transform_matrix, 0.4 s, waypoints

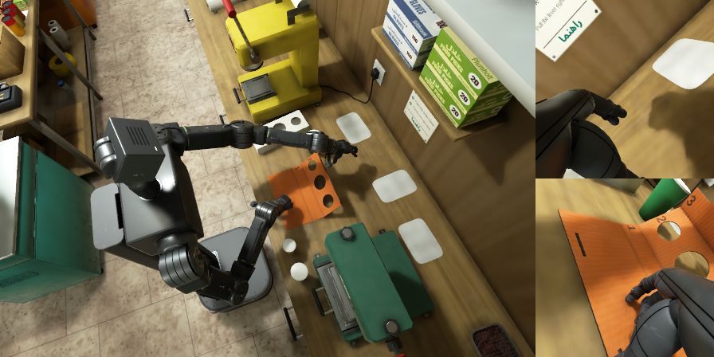R 403 7 14, -2 -1 -100, 83 56 -2, 48, tips 13 -2 104, 13 81 105, 5 36 62, -9 34 56, -18 33 50. L 718 86 101, 11 -1 -99, -99 3 -11, 80, tips 12 6 104, 20 -87 105, 5 -87 106, -8 -34 55, -18 -33 50. Base. Camera 340 -456 1257, 3 45 -89, 94 -32 -12
right matrix: -0.558 0.830 -0.018 0.403 0.830 0.558 -0.012 0.007 0.001 -0.022 -1.000 0.014; gripper: 0.048; thumb: 0.013 -0.002 0.104; index: 0.013 0.081 0.105; middle: 0.005 0.036 0.062; ring: -0.009 0.034 0.056; little: -0.018 0.033 0.050
left matrix: -0.030 -0.994 0.107 0.718 -1.000 0.029 -0.008 0.086 0.005 -0.107 -0.994 0.101; gripper: 0.080; thumb: 0.012 0.006 0.104; index: 0.020 -0.087 0.105; middle: 0.005 -0.087 0.106; ring: -0.008 -0.034 0.055; little: -0.018 -0.033 0.050
base: 0.000 0.000 0.000

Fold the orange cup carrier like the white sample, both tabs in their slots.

right matrix: -0.637 0.768 0.059 0.399 0.761 0.640 -0.111 0.012 -0.123 -0.026 -0.992 0.023; gripper: 0.047; index: 0.013 0.080 0.105; middle: 0.005 0.037 0.061; ring: -0.009 0.034 0.055; little: -0.018 0.033 0.049
left matrix: -0.030 -0.994 0.107 0.713 -1.000 0.029 -0.008 0.086 0.004 -0.107 -0.994 0.095; gripper: 0.079; thumb: 0.012 0.006 0.105; index: 0.020 -0.085 0.106; middle: 0.005 -0.085 0.105; little: -0.018 -0.033 0.051
